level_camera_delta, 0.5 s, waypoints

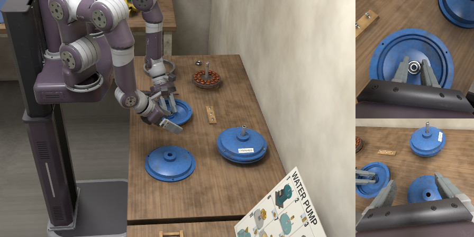R -3 912 1162, 65 70 30, 43 0 -91, 94. L -11 1046 1405, 31 80 -51, -85 1 -52, 31. Base. Camera 1080, 1 61 79, 100 -2 0

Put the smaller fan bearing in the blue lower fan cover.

R499500501 L500500500500500500515 B500500500
